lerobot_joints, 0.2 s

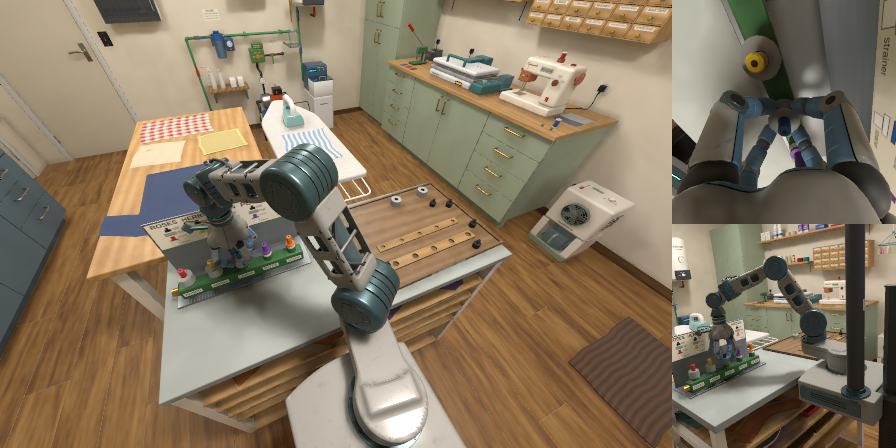R joints 8 -46 23 96 0 61 101, 541 224 101, 0 0 -100, 46 -89 0, 35, tips 0 -27 157, 27 0 157, 0 27 157, -27 0 157. Torso joints 591. Base. Head -23 46. Camera 14 131 704, 64 -27 -72, -39 -92 0
{"j1.pos": 8.4, "j2.pos": -46.4, "j3.pos": 22.9, "j4.pos": 96.1, "j5.pos": -0.2, "j6.pos": 61.0, "j7.pos": 100.9, "grip.pos": 22, "thumb_x.pos": 0.0, "thumb_y.pos": -26.9, "thumb_z.pos": 157.1, "index_x.pos": 27.1, "index_y.pos": 0.0, "index_z.pos": 157.2, "middle_x.pos": 0.0, "middle_y.pos": 27.3, "middle_z.pos": 157.0, "ring_x.pos": -27.0, "ring_y.pos": 0.0, "ring_z.pos": 157.2, "t1.pos": 590.8, "forward.pos": 0.0, "left.pos": 0.0, "turn_left.pos": 0.0, "pan.pos": -23.0, "tilt.pos": 45.8}

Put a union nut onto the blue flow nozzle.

{"j1.pos": 6.2, "j2.pos": -43.4, "j3.pos": 21.8, "j4.pos": 97.9, "j5.pos": -0.2, "j6.pos": 60.3, "j7.pos": 121.8, "grip.pos": 23, "thumb_x.pos": 0.0, "thumb_y.pos": -28.9, "thumb_z.pos": 157.1, "index_x.pos": 29.2, "index_y.pos": 0.0, "index_z.pos": 157.3, "middle_x.pos": 0.0, "middle_y.pos": 29.4, "middle_z.pos": 157.0, "ring_x.pos": -29.0, "ring_y.pos": 0.0, "ring_z.pos": 157.3, "t1.pos": 590.6, "forward.pos": 0.1, "left.pos": 0.0, "turn_left.pos": 0.0, "pan.pos": -22.9, "tilt.pos": 45.8}
